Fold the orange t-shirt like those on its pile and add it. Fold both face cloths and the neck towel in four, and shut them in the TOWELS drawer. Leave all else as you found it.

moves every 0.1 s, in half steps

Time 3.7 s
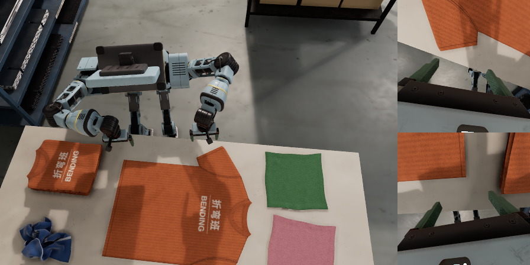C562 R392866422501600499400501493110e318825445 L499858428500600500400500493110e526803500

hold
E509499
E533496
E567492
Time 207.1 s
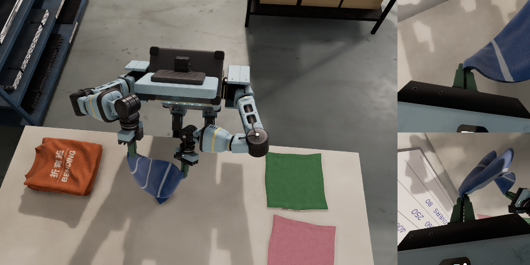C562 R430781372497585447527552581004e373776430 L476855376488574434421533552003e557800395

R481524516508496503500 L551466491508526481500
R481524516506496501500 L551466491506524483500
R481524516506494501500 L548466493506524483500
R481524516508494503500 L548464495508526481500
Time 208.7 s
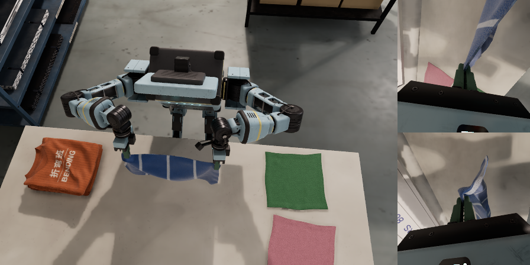C562 R417807382497593464511536592004e358787436 L513816373494593463499537593003e588785415

R496524502504496502500 L520464498503514490500
R496516502 L512474499501510494500
R498508502 L506488499502506496500e499488506
R500502500502500500500 Le498492504
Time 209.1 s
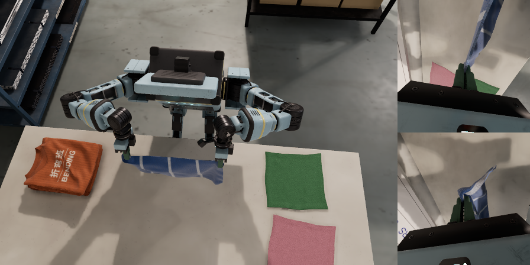C562 R417810382497594465510535593004e356789436 L516811373496594466509534594003e587782416

hold
R500500500
hold
hold
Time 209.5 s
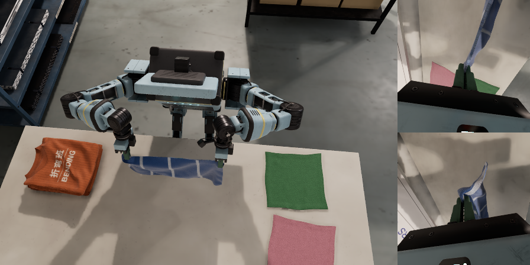C562 R417811382497594466510534593004e357789436 L516811373497594466509534594003e587782416

hold
hold
hold
hold
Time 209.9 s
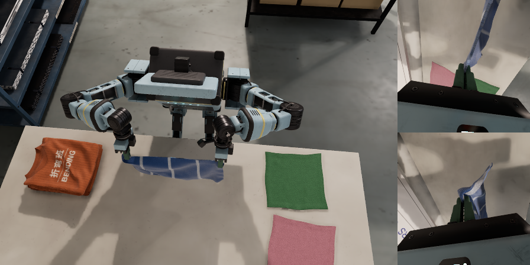C562 R417811382497594466510535593004e357790436 L516811373497594466509534594003e587782416

hold
hold
hold
hold
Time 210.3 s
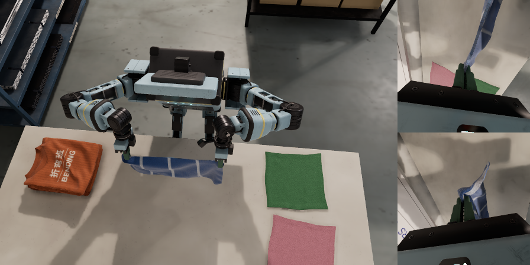C562 R417811382497594466510534593004e357790436 L516811373497594466509534594003e587782416

hold
hold
hold
hold
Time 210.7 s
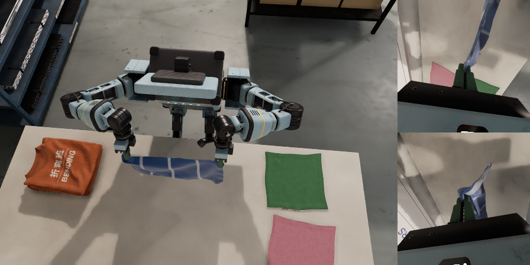C562 R417811382497594466510535593004e357790436 L516811373497594466509534594003e587782416

hold
hold
hold
hold
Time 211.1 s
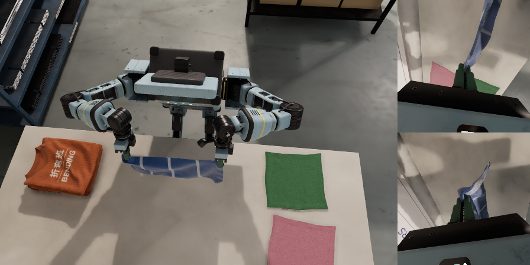C562 R417811382497594466510535593004e357790436 L516811373497594466509534594003e587782416

hold
hold
hold
hold
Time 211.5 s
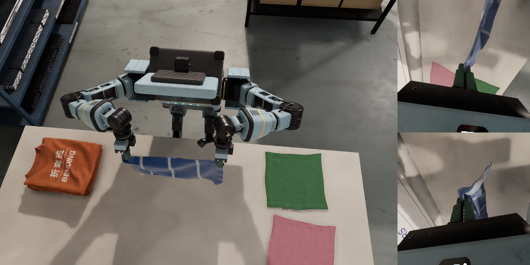C562 R417811382497594466510535593004e357789436 L516811373497594466509534594003e587782416

hold
hold
hold
hold
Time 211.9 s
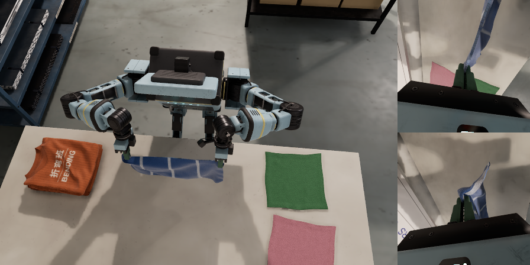C562 R417811382497594466510535593004e357789436 L516811373497594466509534594003e587782416

hold
hold
hold
hold
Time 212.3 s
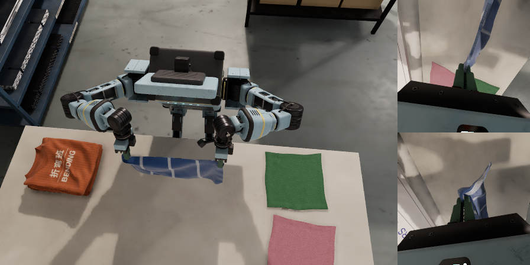C562 R417811382497594466510535593004e357789436 L516811373497594466509534594003e587782416

hold
hold
hold
hold
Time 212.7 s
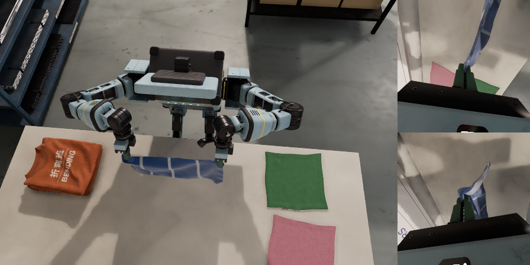C562 R417811382497594466510535593004e357790436 L516811373497594466509534594003e587782416

hold
hold
hold
hold
hold
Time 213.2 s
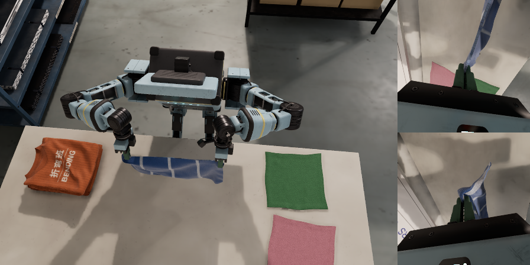C562 R417811382497594466510535593004e357789436 L516811373497594466509534594003e587782416

R500500500500494502500
R500500500500488504500
R498500500501482508500 L502500500
R498500500503478510500
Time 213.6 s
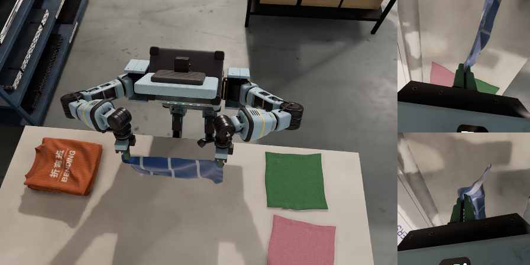C562 R417811382496594465502535594004e357790436 L516811373497594466509534594003e587782416

R498500502503472510500
R498500502501468510500e496498504
R496500500501466512500 L502498498
R498500500501466512500
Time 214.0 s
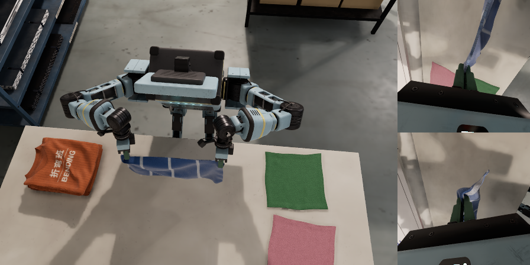C562 R416810382497594466478533592004e356790436 L516810372497594466509534593003e588782416

R498500500501466512500
R498498500501466512500 L502500500
R496500500501466512500
R496500500501466512500
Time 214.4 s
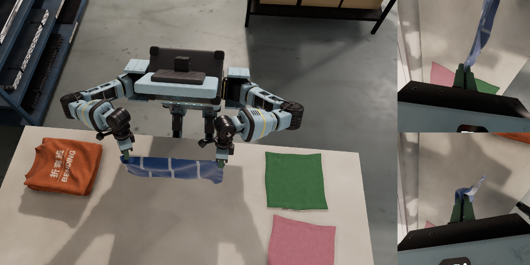C562 R416811382497594466453529583004e356791436 L517810372497594466509534594003e588782416

R498500500501468512500 L502500500
R498500500501468512500e498496504
R498500500501466514500e497488510
R496500500501466512500e497482514 L502500500
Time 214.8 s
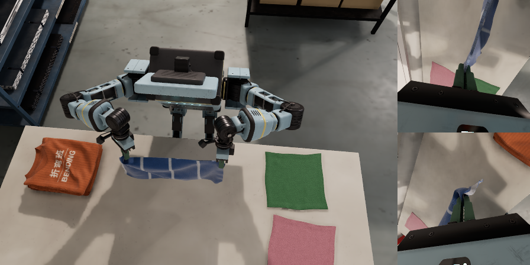C562 R415811382496594466431522569004e356790437 L517811372497594466509534594003e588782417

R496498500501468512500
R496498500501468512500
R498502500501466512500 L502500500
R498502500501466512500
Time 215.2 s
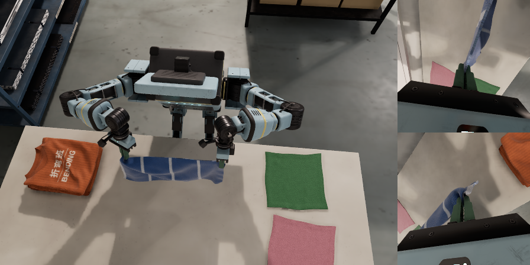C562 R414811382497594466415515550004e355789438 L518811372497594466509534594003e588783417

R498500500501466512500 L502500500
R498498500501466512500 L502500500
R496498500501468512500 L502500500
R496500500501468512500 L502500500
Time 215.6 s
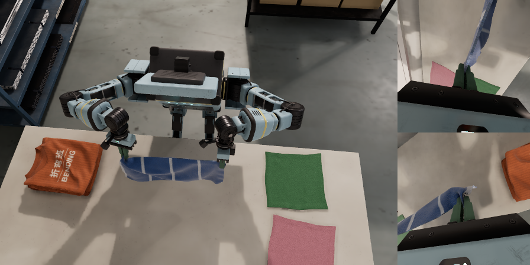C562 R414810382496594466404507528004e355790438 L518811372497594466509534594003e589783417

R498500500501466512500 L502500500
R498500500501466512500 L504500500
R498500500501466512500
R498500500501466512500e498496504
